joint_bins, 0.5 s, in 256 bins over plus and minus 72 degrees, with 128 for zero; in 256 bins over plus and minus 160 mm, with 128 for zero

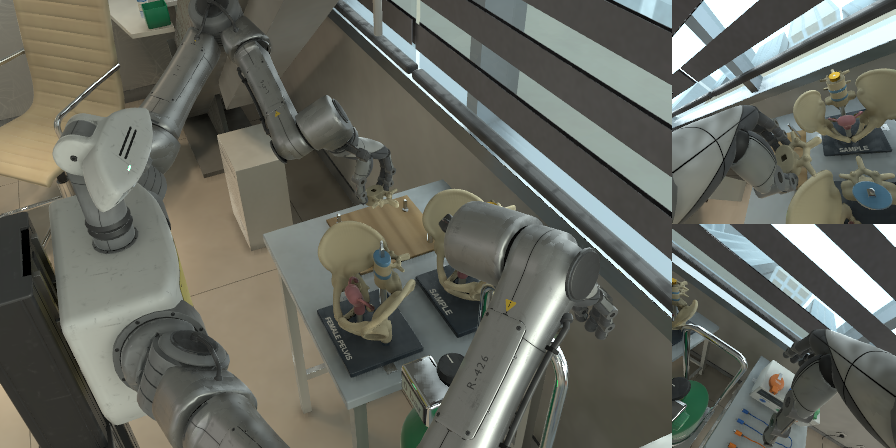R joints 60 92 -18 98 -90 93 -156, 531 -418 464, 0 0 -100, 100 0 0, 104, tips 9 -10 133, 25 112 135, 7 113 135, -11 113 131. L joints 113 66 -102 139 72 -81 125, 551 161 288, -2 -6 -100, -89 -45 4, 40, tips 14 -23 134, 26 -78 135, 6 -79 135, -11 -46 60. Torso joints 671. Base. Camera 120 -849 1117, 25 73 -64, 93 -37 -7

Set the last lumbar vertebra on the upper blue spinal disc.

128 128 128 128 128 128 128 255 128 128 128 128 128 128 128 128 128 128 128 128 140 95 130 108 172 107 189 61 127 129 129 128 128 128 128 128 128 128 128 128 128 128 128 128
